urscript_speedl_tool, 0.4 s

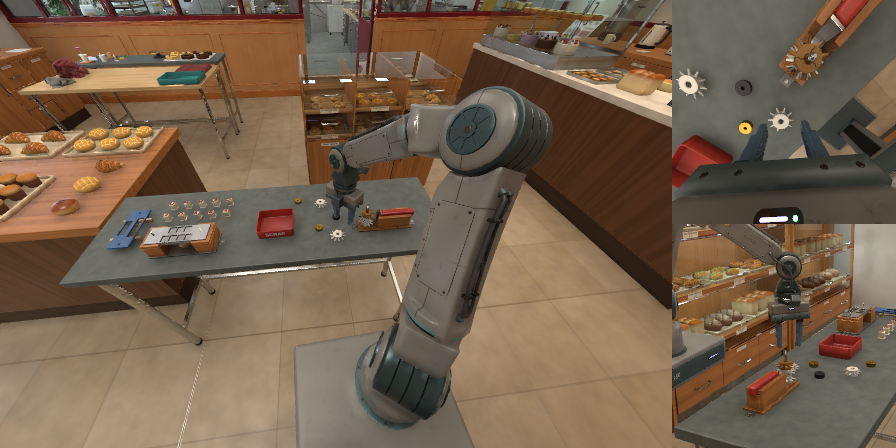R 26 539 523, 0 100 0, 78 0 -62, 46. Base. Camera 636, 0 74 67, 100 0 0

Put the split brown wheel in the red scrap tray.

speedl(in_tool([0.167, 0.074, -0.113, 0.00, 0.00, 0.00]), a=5)
rq_move(147)
set_base([0.000, 0.000, 0.000])
